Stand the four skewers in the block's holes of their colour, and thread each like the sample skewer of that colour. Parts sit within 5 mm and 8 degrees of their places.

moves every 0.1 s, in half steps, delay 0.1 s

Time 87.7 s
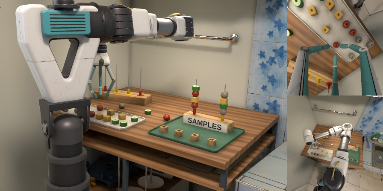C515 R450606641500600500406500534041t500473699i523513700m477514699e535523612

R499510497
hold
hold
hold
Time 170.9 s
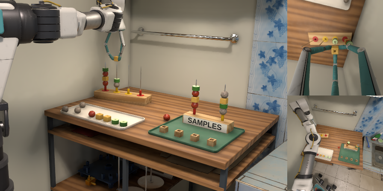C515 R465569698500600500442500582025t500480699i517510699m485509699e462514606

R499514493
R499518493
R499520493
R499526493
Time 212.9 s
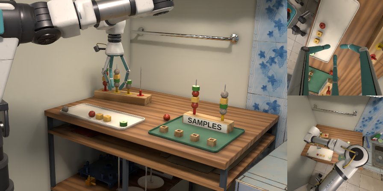C515 R467593628500600500568500574040t500474700i523513699m477513699e508493549

R484538430500544500500
R483542426500546500500
R482548419500542500500
R483548417500536500500
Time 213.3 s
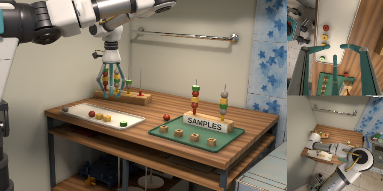C515 R464600616500600500585500553040t500474700i523513699m477513699e509490544

R484540430499522502500
R487526449
R491514470
R495506485500502500500
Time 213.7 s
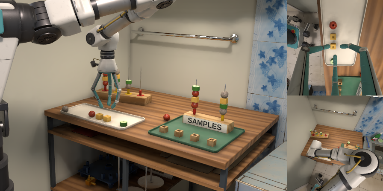C515 R461607605500600500591500542040t500474700i523513699m477513699e509488541

hold
hold
R499498497
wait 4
R500498500
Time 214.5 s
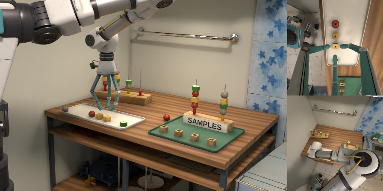C515 R461608604500600500591500541040t500474700i523513699m477513699e509488541

hold
hold
R498498499
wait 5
R500514496
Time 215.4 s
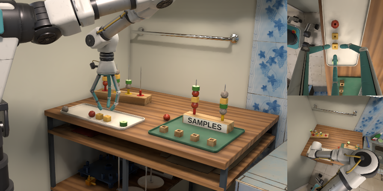C515 R461608605500600500591500541040t500474700i523513699m477513699e509488541

R500530494e502514512
R503546493e501520518
R500552494
R500548496
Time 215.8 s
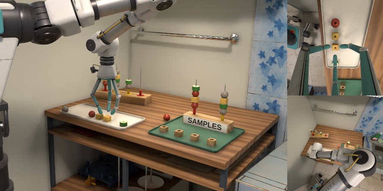C515 R462615604500600500591500541040t500474700i523513699m477513699e509491543

R499538497
R499522497
hold
hold
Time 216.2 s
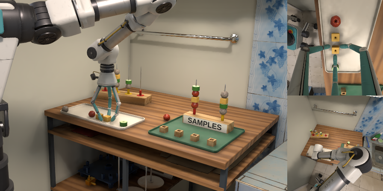C515 R462620604500600499591500541040t500474700i523513699m477513699e509492546

Rt500504500i498499500m502499500
Rt500506500i493496500m507496500
Rt500506500i492495500m508495500
Rt500506500i496498500m504498500
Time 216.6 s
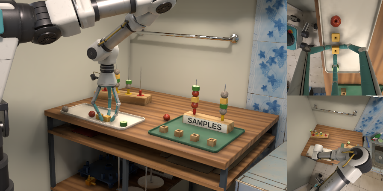C515 R462620604500600500591500541029t500479700i518511700m483510699e509492546

Rt500502499
Rt500506498i494496498m505497498
Rt500509497i488491496m511494496
Rt500511496i486490494m513493495
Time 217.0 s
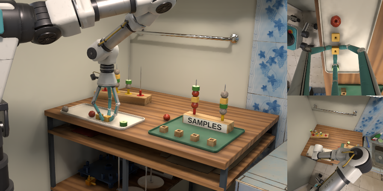C515 R462620604500600500591500541026t500480699i517511700m485509699e509492546

Rt500507498i491492497m507496498
Rm506497498
hold
Ri491492496
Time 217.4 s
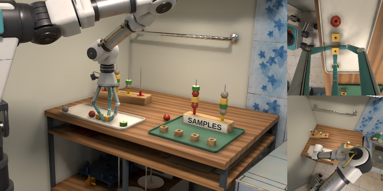C515 R462620604500600500591500541024t500481699i517511699m486509698e509492546

hold
hold
R501476503
R502452512
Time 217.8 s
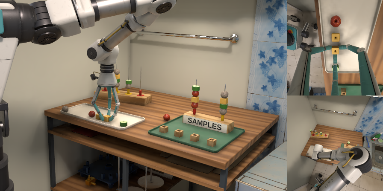C515 R462620604500600500591500541024t500481699i517510699m486509698e509492546

R506420533502496501500
R511402552500488500500
R515402569500474500500e501504498
R516412576500462500500e502518512
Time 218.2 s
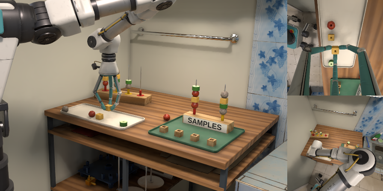C515 R464605612500600500588500547024t500481699i517510699m486509698e509490543

R514428575500456500500e499522523
R514438571500454500500e496522531
R511448567500452500500
R512452564501452498500
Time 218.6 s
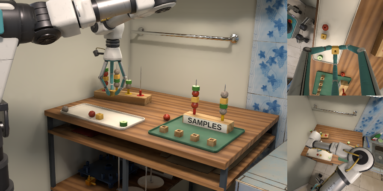C515 R466594625499600500573500569024t500481699i517510699m486509698e509493547

R513456562501452498500i492491496
R512460559501454498500
R512462559500452500500
R510464558500452500500
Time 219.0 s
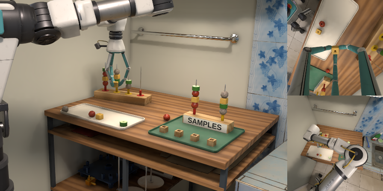C515 R469587635500600500550500586024t500481699i517510699m486509698e507496553

R512466559501452498500
R510468558501454498500
R512468559501454498500
R512468559500454500500
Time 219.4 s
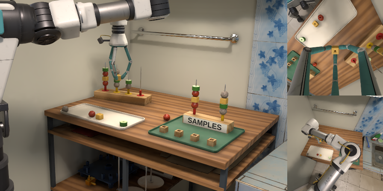C515 R471582646500600500524500597024t500481699i517510699m486509698e505501560

R512470559500452500500i491492497m505498499
R512470559502452501500
R513472562503452499500
R514470564501452498500
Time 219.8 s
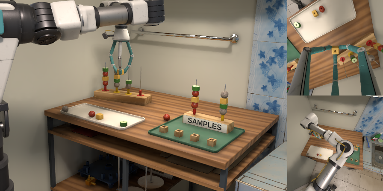C515 R474577657500600500496500600024t500481699i517510699m486509699e502506568

R515470569501452498500
R513472573501452498500
R516474576501454498500t500508498i489491496m506496498
R518474581501454498500t500509497i487490495m508495497
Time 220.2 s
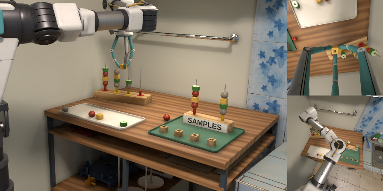C515 R477573670500600500468500595024t500481699i517510699m486509699e494514580

R518476592501456498500t500510497i486489495m509494497e402546600
R519480595501458498500m509495497e381536604
R514484580503470499500e388514592
R510490554
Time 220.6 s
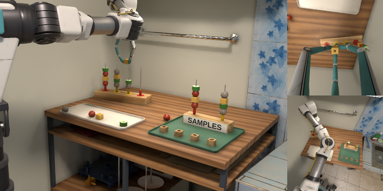C515 R480570686499600499446500584024t500481699i517510699m487508698e477521596

R506492526502494496500
R502494510
Rt501507498i491492496m503498499
R499496497
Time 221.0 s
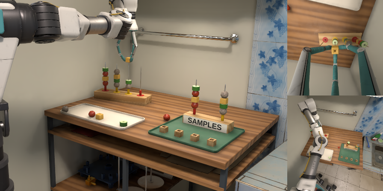C515 R481569690500600500443500582024t500481699i517510699m486509699e471520601

R500496496i490492496
hold
hold
R500504494502502501500
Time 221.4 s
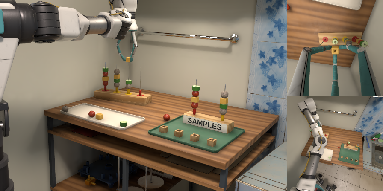C515 R481569691500600500443500582024t500481699i517510699m486509699e471520601

R502510494500504500500
R503516493
R500518494500502500500
R499520493
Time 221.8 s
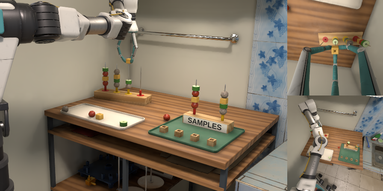C515 R482572691500600500445500583024t500481699i517510699m486509699e471521600

R500524494
R498542495
R498562495
R498578495
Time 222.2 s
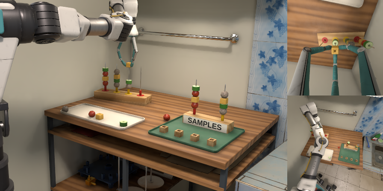C515 R482577691500600500445500583024t500481699i517510699m486509699e472522600

R499582493
R499568493
R499546493
R498522495
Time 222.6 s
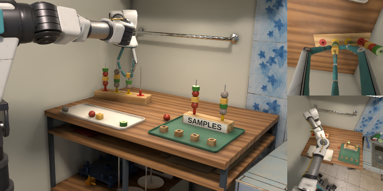C515 R482592691500600500445500583024t500481699i517510699m486509699e474527598

hold
R498500495
hold
hold
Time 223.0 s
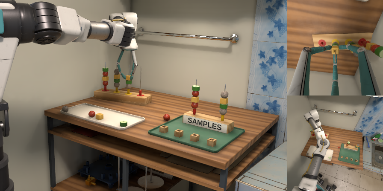C515 R482593691500600500445500583024t500481699i517510699m486509699e474528597

hold
hold
R497496492
R498496490
hold
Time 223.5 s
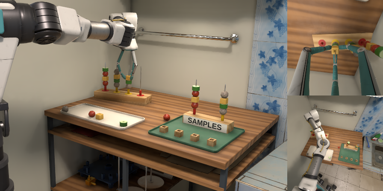C515 R481593690500600500445500583024t500481699i517510699m486509699e475528597

hold
Ri490490496
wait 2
Rt500504499i495495498m502499499
Rt500501500i500501500m500500501
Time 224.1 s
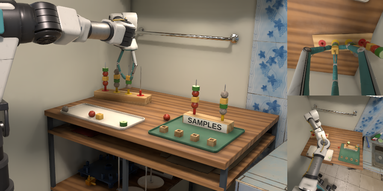C515 R481593690500600500445500583024t500481699i517510699m486509699e475528597

Rt500499500i501501500m499500500
Rt500498500i501501500m499501500
Rt500498500i502500500m498501500
Rt500497500i502500500m497502500
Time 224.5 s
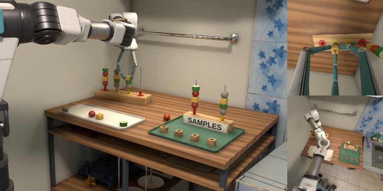C515 R481593690500600500445500583028t500479699i519512699m484509699e475528597

Rt500495500i505502500m493504500
Ri504502500
Rt500497500
Rm498501500
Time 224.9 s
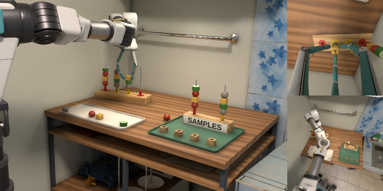C515 R481593690500600500445500583040t500473699i523513699m478513699e475528597

hold
hold
R498474495
R498448495
R498416495
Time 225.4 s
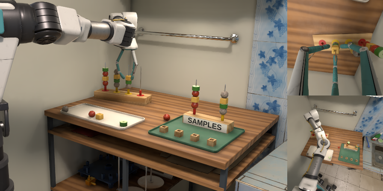C515 R481590690500600500445500583042t500473699i524514699m477514699e475527597

R495398491
R481398483
R461412475e502478501
R432436461e521486487
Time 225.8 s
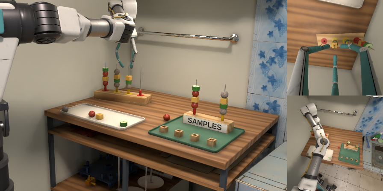C515 R479574689500600500445500583042t500473699i524514699m477514699e475523598

R406458450
R387484438
R381504431
R384524425
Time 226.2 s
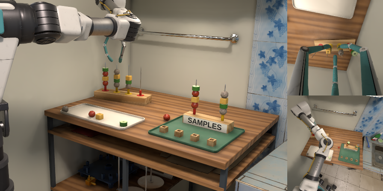C515 R462569680501600501445500583042t500473699i524514699m477514699e482521592

R388536421
R394548417498498504500
R400554413
R406560409
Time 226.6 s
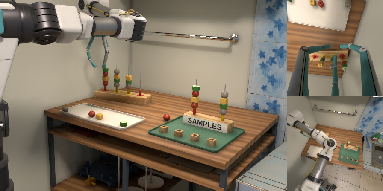C515 R443577667501600501444500583042t500473699i524514699m477514699e487521587

R410562408499498502500
R415566408499498502500
R419568410
R423574409
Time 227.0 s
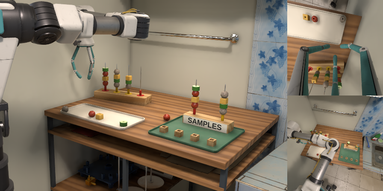C515 R430587654501600501443500582042t500473699i524514699m477514699e490520585

R425576410499498502500
R427578415
R430574423
R444558442
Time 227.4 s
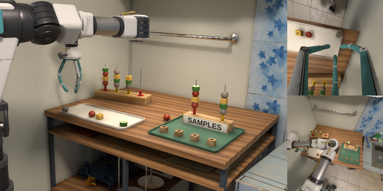C515 R417600640501600501443500582042t500473699i524514699m477514699e490521584

R462540460
R481520479
R492508488
hold
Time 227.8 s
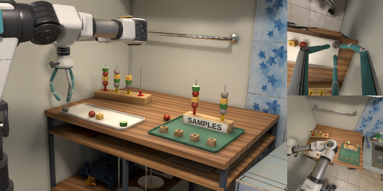C515 R410608633500600501443500582042t500473699i524514699m477514699e488525586

R497498497
hold
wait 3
R500498500
hold
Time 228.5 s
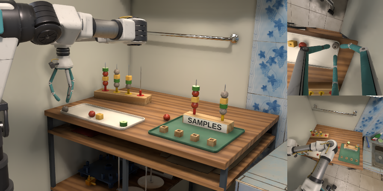C515 R410608633500600501443500582042t500473699i524514699m477514699e488525586

hold
hold
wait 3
R499510497
R498524499
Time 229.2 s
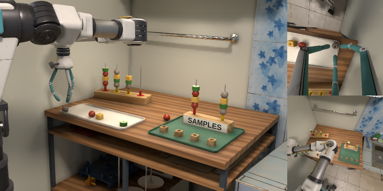C515 R410608634500600501443500582042t500473699i524514699m477514699e488525586

R498540499
R497548501
R498544499
R499534497e497504503
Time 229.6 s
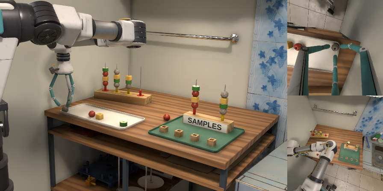C515 R410616634500600500443500582042t500473699i524514699m477514699e487528587

R501518498500500500500
hold
hold
Rt500502500i498499500m501499500
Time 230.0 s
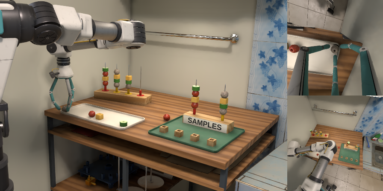C515 R410619634500600500443500582041t500473699i523513699m477514699e487528587

R500498496t500504500i496498500m503498500
Rt500504500
Rt500504500i497498500m503498500
Rt500504500i497498500m503498500
Rt500504500i497498500m503498500
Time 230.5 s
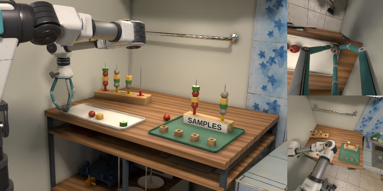C515 R410619634500600500443500582032t500478699i519511699m480512699e487528587

Rt500501500i500500501m500500501
Rt500504499i494497499m505497499
Rt500509497i489494496m511494496
Rt500510497i488493496m512493496
Rm512493496
